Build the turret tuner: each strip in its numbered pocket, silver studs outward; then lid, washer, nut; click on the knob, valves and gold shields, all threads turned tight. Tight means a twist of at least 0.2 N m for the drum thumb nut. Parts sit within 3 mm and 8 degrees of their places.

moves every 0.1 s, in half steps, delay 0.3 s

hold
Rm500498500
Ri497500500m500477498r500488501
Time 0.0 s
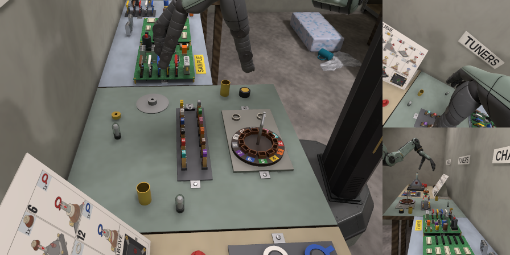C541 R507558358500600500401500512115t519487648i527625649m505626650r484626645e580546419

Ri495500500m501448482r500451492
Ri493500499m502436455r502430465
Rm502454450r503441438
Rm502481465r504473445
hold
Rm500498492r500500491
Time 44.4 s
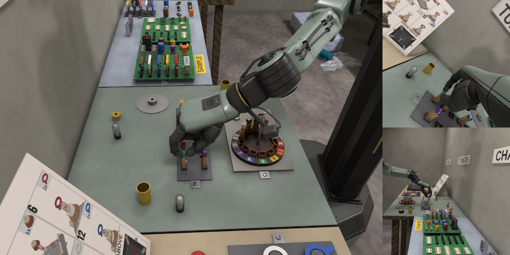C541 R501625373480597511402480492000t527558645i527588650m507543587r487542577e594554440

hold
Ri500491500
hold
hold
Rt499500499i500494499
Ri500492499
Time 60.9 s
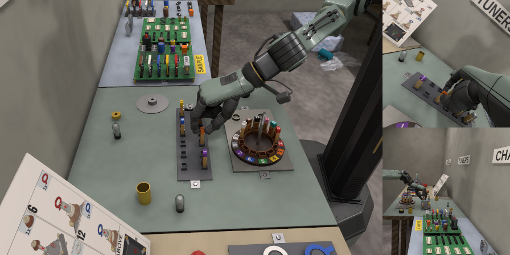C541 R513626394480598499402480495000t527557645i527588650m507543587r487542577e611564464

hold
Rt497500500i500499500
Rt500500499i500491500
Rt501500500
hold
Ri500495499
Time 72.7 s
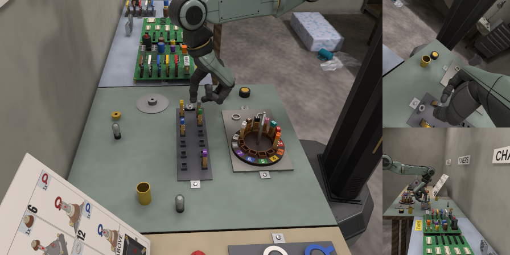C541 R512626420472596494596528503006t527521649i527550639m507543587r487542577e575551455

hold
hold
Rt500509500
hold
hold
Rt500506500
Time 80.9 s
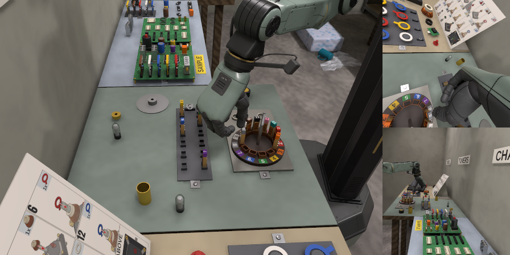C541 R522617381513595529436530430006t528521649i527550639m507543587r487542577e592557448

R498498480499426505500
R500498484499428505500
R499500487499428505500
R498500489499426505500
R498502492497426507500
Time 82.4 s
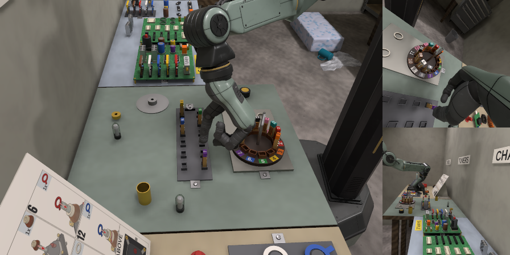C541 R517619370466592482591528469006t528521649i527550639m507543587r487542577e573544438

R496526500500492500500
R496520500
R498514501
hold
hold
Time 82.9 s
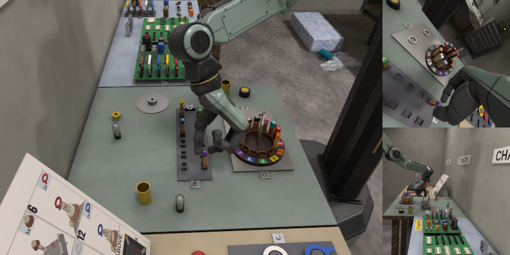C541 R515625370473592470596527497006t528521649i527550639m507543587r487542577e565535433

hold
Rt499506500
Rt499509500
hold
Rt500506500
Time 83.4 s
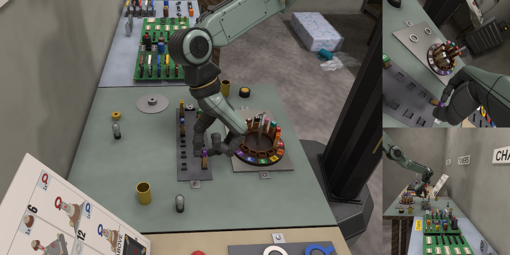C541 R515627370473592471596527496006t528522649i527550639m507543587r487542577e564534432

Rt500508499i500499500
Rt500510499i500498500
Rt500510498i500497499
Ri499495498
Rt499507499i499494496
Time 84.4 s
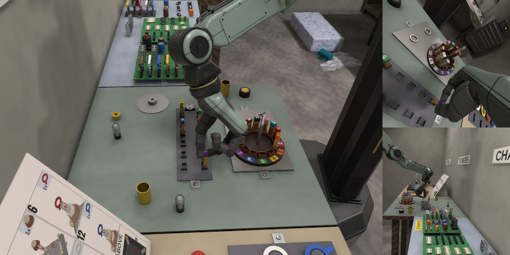C541 R515627370473592471596527496000t526528650i527550639m507543587r487542577e564534432

R511470498500530500500
R516478500500546500500
R518484499500556500500
R517486497500564500500
R518488499500568500500
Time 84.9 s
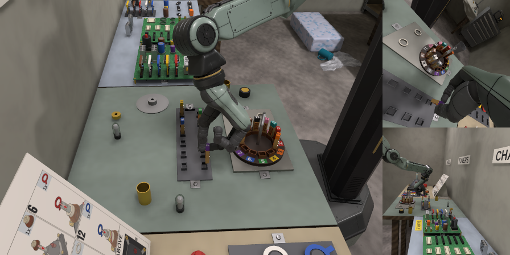C541 R516621370467592478593527476000t526528650i526550638m507543587r487542577e572543438

R516490500500568500500
R514490501500568500500
R513490502501568502500
R511492503501568502500
R511492503500568500500
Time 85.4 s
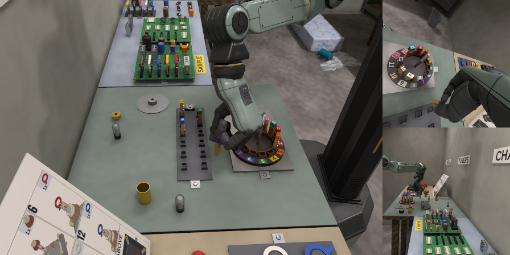C541 R520618371461592499565527429000t526528650i526550638m507543587r487542577e583552444

R510494505500566500500
R511494507500566500500
R511494510500566500500
R510494513500566500500
R510496513500566500500
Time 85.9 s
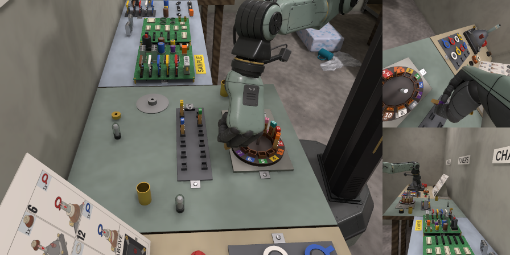C541 R524615373470592526503528404000t526528650i526550638m507543587r487542577e595558449

R511496514500568500500
R512496516500568500500
R513498518500568500500
R513502518502568499500
R512504516502558499500
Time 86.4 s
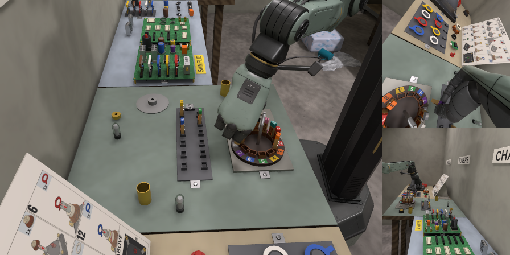C541 R528614378492592538445528422000t526528650i526550638m507543587r487542577e599559448

R510504513500544500500
R505510509500526500500
R503512505502512499500
R501510502
R500508500501502502500
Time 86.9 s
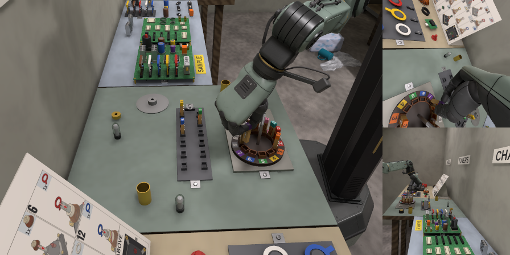C541 R531616382511592537415528456000t526528650i526550638m507543587r487542577e600558446

hold
hold
R500500500499498498500
R500506500498500497500
R498512501497500495500
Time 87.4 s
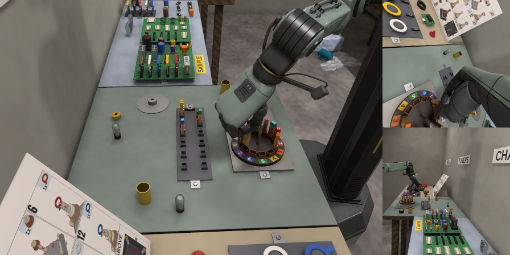C541 R532617382512592538414528458000t526528650i526550638m507543587r487542577e600558446

R497514499
R499514498
R502516499
R501518502
R501516502
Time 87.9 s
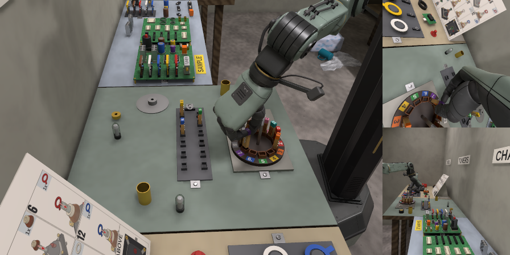C541 R531621382514592536415530458000t526528650i526550638m507543587r487542577e599558446

R500512500
hold
hold
hold
Rt506487499i501502501
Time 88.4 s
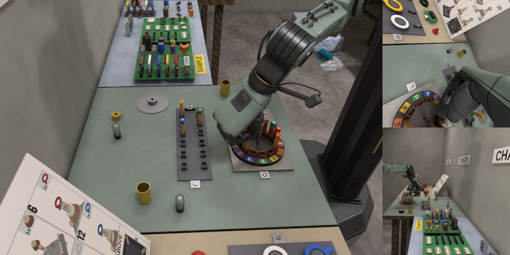C541 R531624382514592536415530458000t526528650i526549638m507543587r487542577e599558446

Rt510480499i501502502
Rt512480498i501503503
R500500500t500495500i500501501
Rt494508500i500499499
Rt492512501
Rt495509500
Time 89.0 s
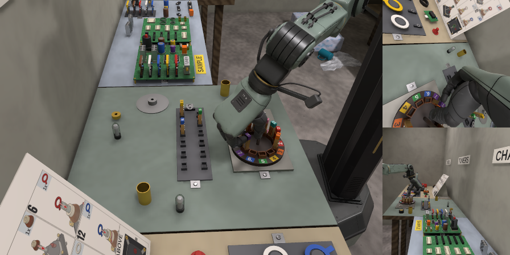C541 R531624382514592536415530458020t537509648i527552640m507543587r487542577e599558446

hold
hold
R497478499500498500500
R492458498500490500500
R484460500499468498500
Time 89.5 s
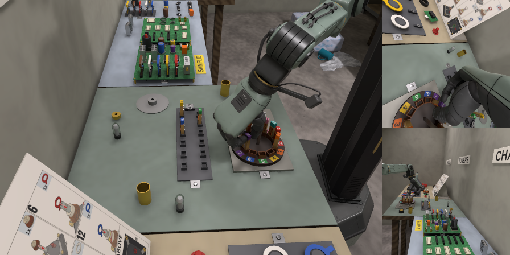C541 R531624382514592536415530458007t528521649i527551639m507543587r487542577e599558446

R480474505499448498500
R476484507499438498500
R475492508499434498500
R476496510497436499500
R478498511497438499500
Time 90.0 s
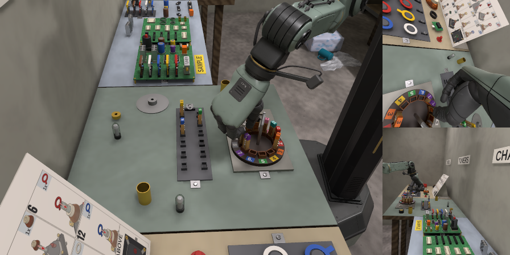C541 R528616382506592538427530439006t528521649i527551639m507543587r487542577e598559448

R479500512499436498500
R479502512499436498500
R479502515499438498500
R480504517501438497500
R480504517501436497500
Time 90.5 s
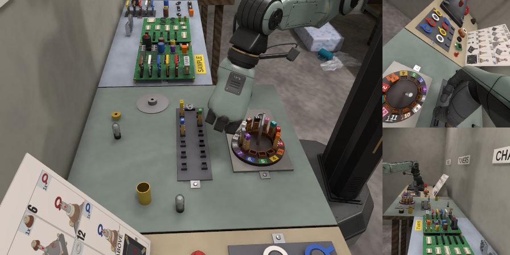C541 R521615385484593534476530407006t528521649i527551639m507543587r487542577e595559452

R478504518501434497500
R477506521501434497500
R476508522501434497500
R475508524501432497500
R473510525501430497500
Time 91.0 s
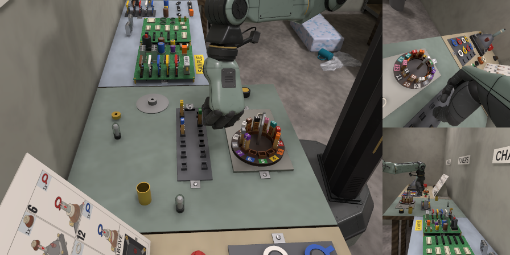C541 R514616388469593519535529411006t528521649i527551639m507543587r487542577e587556452

R473510525501428497500
R473512528503428498500
R471514529503430498500
R473514525502442499500
R478514518502456499500
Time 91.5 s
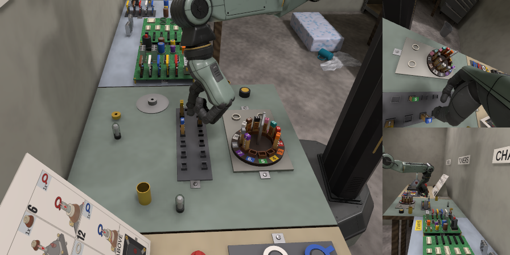C541 R507619395466594494586528458006t528521649i527551639m507543587r487542577e570546448

R486520511503472501500
R491522505501486502500
R497522502
R496514500
R498508501
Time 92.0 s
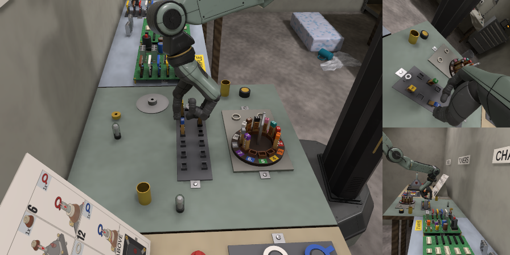C541 R501624399473594482596528499006t528521649i527551639m507543587r487542577e560537444

hold
hold
hold
Rt499509500
hold
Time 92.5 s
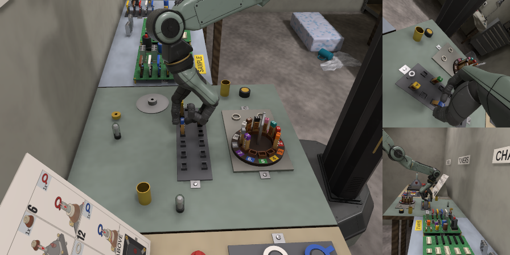C541 R500627400472594482596528500006t528521649i527551639m507543587r487542577e558535443

hold
Rt500506500i499499499
Rt500508500i499498499
Rt500510499i499497498
Rt500510499i500496498
Rt500508499i500494497
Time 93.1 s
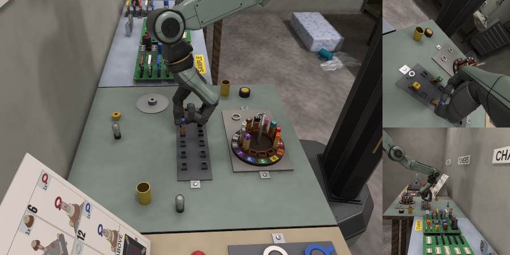C541 R500627400472594482596528500000t527528649i527551639m507543587r487542577e558536443

Rt500506499i501493496
hold
hold
R502480499501500502500
R503460498501502506500
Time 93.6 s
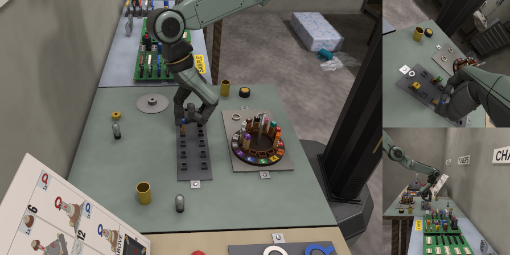C541 R500627400472594482596528500000t527529650i526551639m507543587r487542577e559536443

R507454491500506512500
R510456485499512514500
R512458481500514516500
R514458477500516519500
R519448458502530522500
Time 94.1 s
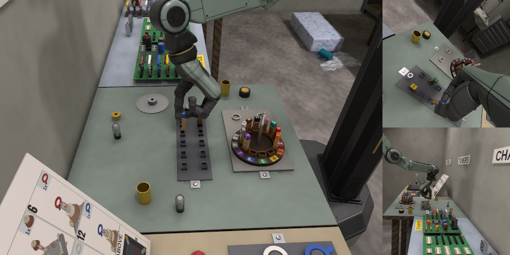C541 R501619398466592483594534497000t527529650i525550639m507543587r487542577e567544446

R526440438504548526500
R527446428506556525500
R526456426508558521500
R524464432507560515500
R523472437506560510500
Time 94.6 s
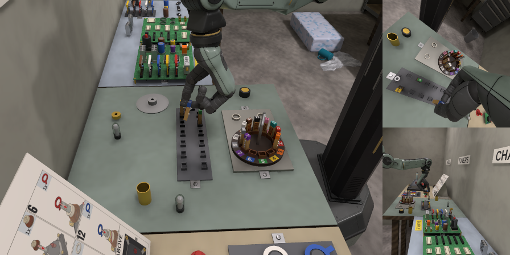C541 R506605388445583500580553471000t527529650i525550639m507543587r487542577e580550443

R521478443507562508500
R523480449503566505500
R524484455502568503500
R526492466500570500500
R529498475496572498500
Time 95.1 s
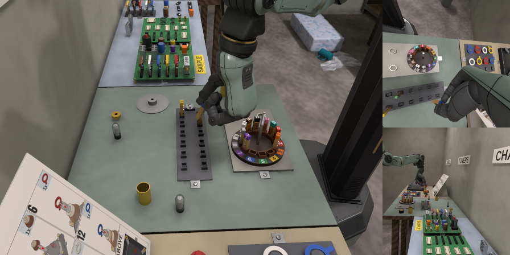C541 R512596372447575539545564438000t527529650i525550639m507543587r487542577e581543428

R533506492489572497500
R536512506485570498500
R543524521480568498500
R547536532476562503500
R546550538474550507500
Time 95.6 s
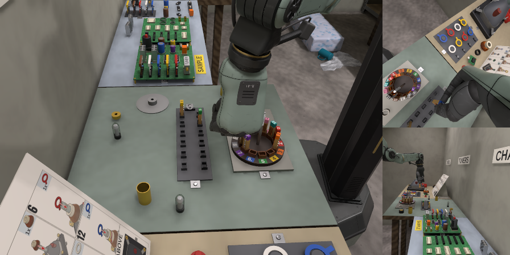C541 R522596366484577561495561421000t527529650i525550639m507543587r487542577e581539423

R542558538471538510500
R531558533476524510500
R522552524480512510500
R512542512485504507500
R506530506493500504500
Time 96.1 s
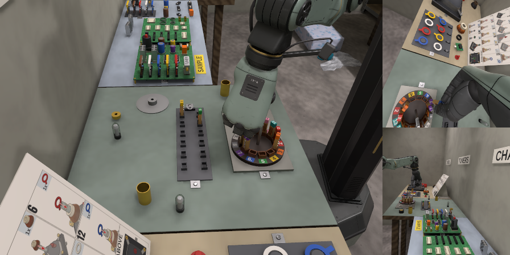C541 R534607373506589544456542421000t527529650i525550639m507543587r487542577e593554440

R501518502497500502500
R500512500
hold
hold
hold
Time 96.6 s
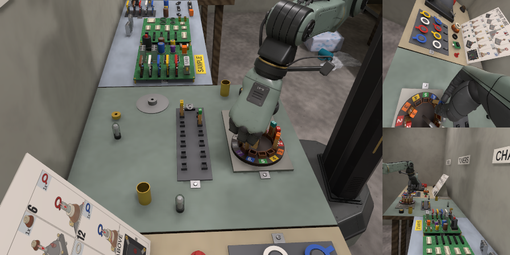C541 R537617376503594533450530419000t527529650i525550639m507543587r487542577e600560450

R500506500501494497500
R500512500501490497500
R500514500501492497500
R500514500
R500516500
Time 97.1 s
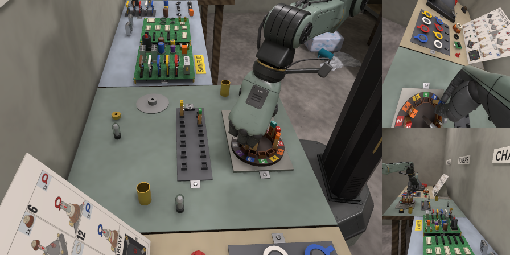C541 R537619376503594534453531417000t527529650i525550639m507543587r487542577e600559450

R501516502
R501514502
R498512501
hold
R500502500
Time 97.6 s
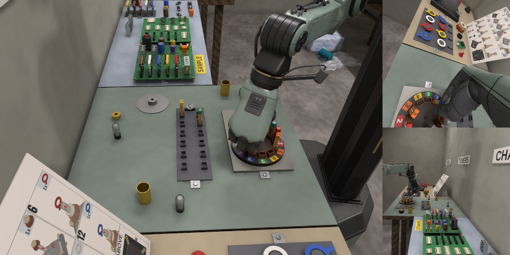C541 R537623376503594534455532417000t527529650i525550639m507543587r487542577e600559450

hold
hold
Rt504490500i501501501
Rt507482499
Rt509479498i501502501
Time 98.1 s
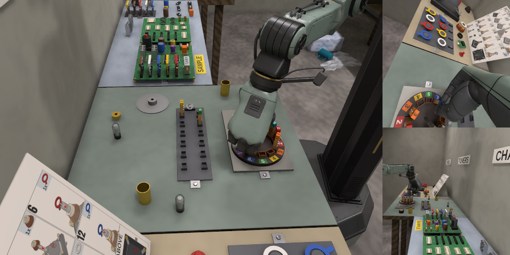C541 R537624376503594534454531417000t527528650i526550638m507543587r487542577e600559450

Rt502491499i501501500
Rt496505500
Rt494511501i500499500
Rt495509500
Rt497505500
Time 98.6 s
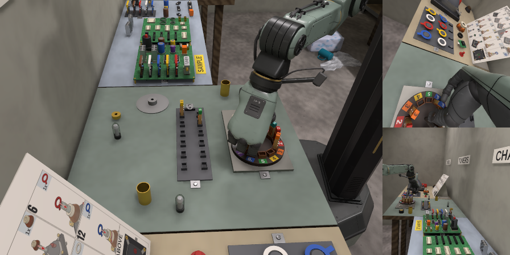C541 R537624376503594534454531417017t533511649i527551639m507543587r487542577e600559450

hold
hold
R497478499500498500500t500501500
R493460497500492500500
R480460498500476500500
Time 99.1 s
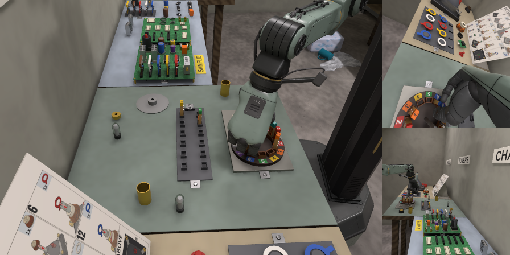C541 R537624376503594534454531417007t528520649i527550639m507543587r487542577e600559450

R468472505499456498500
R463484513498444497500
R464492517498440497500
R466494521499436498500
R470498527501434497500
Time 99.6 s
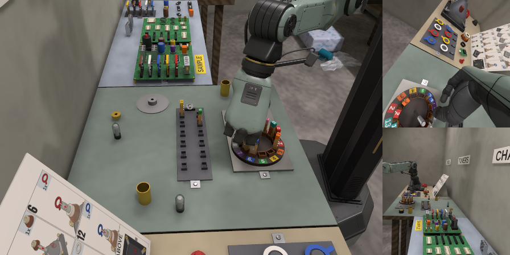C541 R531616376495594533476531408006t528521649i527550639m507543587r487542577e596558449

R471502529501434497500
R471504534501434497500
R474506539501434497500
R477506544501434497500
R481508549501432497500
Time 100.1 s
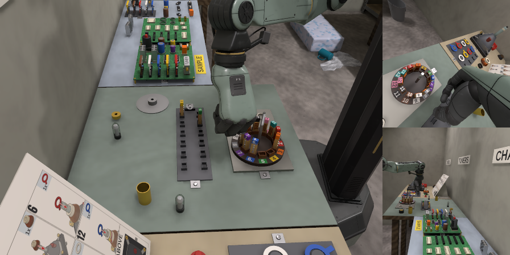C541 R521616384478595523541530414006t528521649i527550639m507543587r487542577e584554448

R481510554502430496500
R481514558503430498500
R483516561503430498500
R489518563503432498500
R491516555503444498500
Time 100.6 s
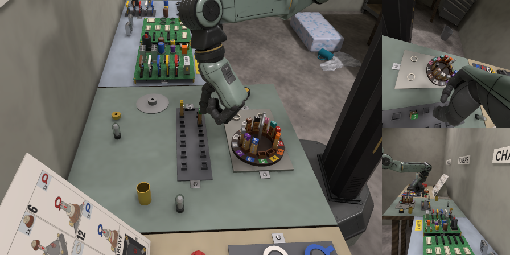C541 R515619397470595505586529458006t528521649i527550639m507543587r487542577e576550448

R495516543504460500500
R496518528503476501500
R497524514503488501500
R495522503
R497518499
